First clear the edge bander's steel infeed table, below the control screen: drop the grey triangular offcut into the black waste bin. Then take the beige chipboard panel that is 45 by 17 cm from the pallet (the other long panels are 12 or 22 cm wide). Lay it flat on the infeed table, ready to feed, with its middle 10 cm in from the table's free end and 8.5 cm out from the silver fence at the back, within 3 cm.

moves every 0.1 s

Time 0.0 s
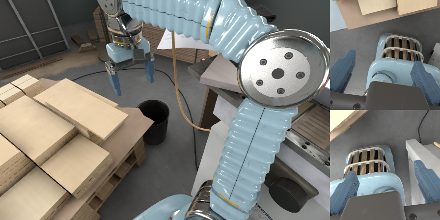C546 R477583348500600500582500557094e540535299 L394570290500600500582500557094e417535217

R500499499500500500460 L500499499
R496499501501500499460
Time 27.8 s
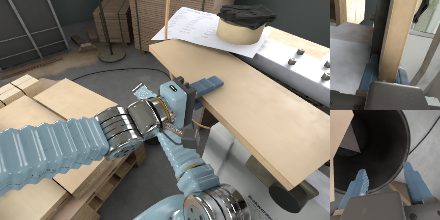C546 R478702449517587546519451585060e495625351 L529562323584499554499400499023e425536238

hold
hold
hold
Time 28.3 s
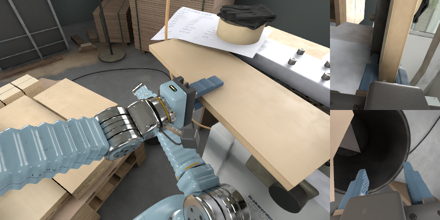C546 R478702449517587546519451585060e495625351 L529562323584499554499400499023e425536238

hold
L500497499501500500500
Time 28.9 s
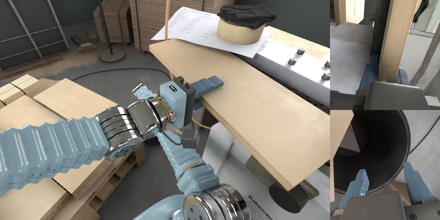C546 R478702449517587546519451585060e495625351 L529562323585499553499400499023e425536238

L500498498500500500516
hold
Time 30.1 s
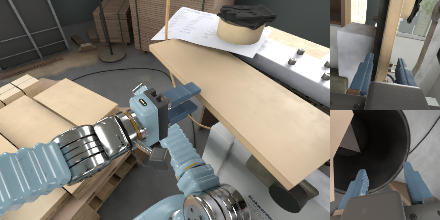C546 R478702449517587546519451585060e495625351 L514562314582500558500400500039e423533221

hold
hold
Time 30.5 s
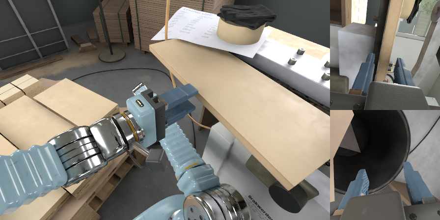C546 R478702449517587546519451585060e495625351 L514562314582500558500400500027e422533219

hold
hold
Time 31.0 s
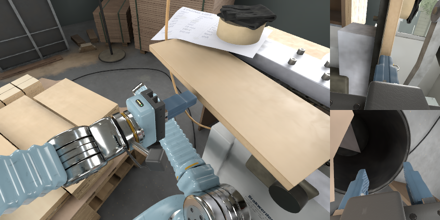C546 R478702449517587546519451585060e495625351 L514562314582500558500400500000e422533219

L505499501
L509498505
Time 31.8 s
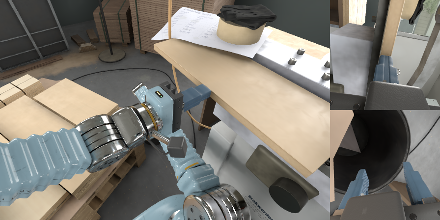C546 R478702449517587546519451585060e495625351 L522562320582500557500400500000e424534230

L507499505
hold
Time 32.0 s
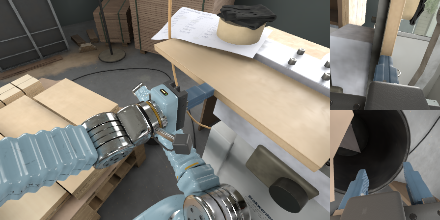C546 R478702449517587546519451585060e495625351 L524562321582500557500400500000e425534232

hold
hold
L495499496
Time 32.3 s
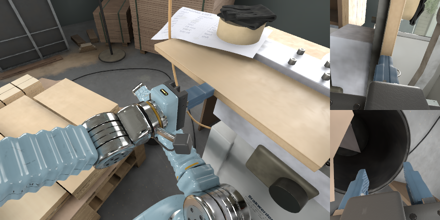C546 R478702449517587546519451585060e495625351 L524562321582500557500400500000e425534232

L488501491
L478505483
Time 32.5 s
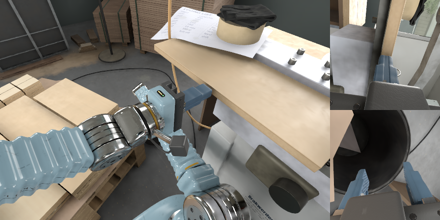C546 R478702449517587546519451585060e495625351 L522563319582500557500400500000e424534230

L472510479500501500540
L469516478500501500540
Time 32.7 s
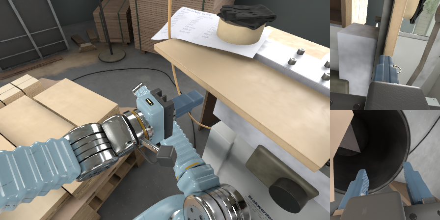C546 R478702449517587546519451585060e495625351 L516565315582500557500400500005e423533224

L470520479500500500540
L477519483500500500540
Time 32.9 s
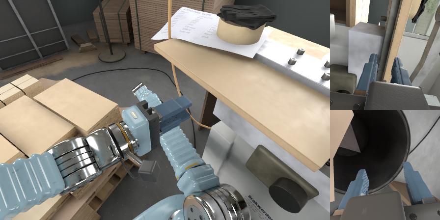C546 R478702449517587546519451585060e495625351 L510569311582500557500400500034e422533218

L484515488500500500526
L491508494
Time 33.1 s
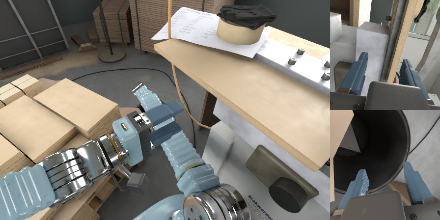C546 R478702449517587546519451585060e495625351 L507572309582500557500400500060e422533216

hold
L500500498
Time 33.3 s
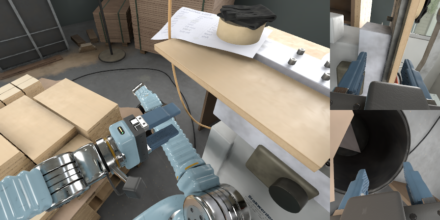C546 R478702449517587546519451585060e495625351 L506573308582500557500400500060e422533215

hold
hold
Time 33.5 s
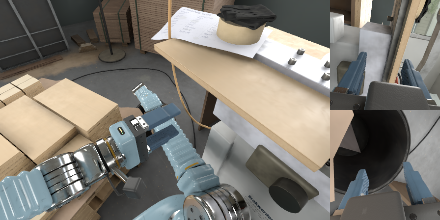C546 R478702449517587546519451585060e495625351 L506574308582500557500400500060e422533215

hold
hold
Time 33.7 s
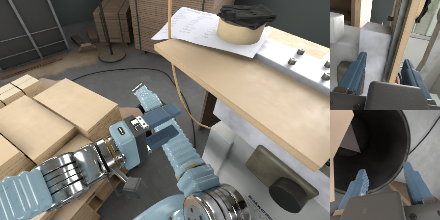C546 R478702449517587546519451585060e495625351 L506574308582500557500400500060e422533215

hold
hold
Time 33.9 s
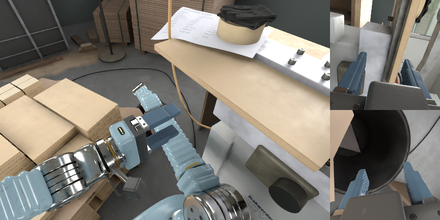C546 R478702449517587546519451585060e495625351 L506574308582500557500400500060e422533215

hold
hold
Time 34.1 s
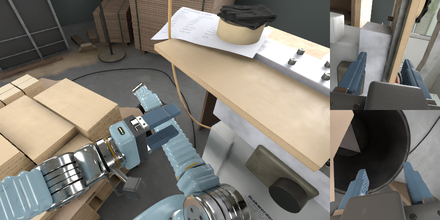C546 R478702449517587546519451585060e495625351 L506574308582500557500400500060e422533215

done
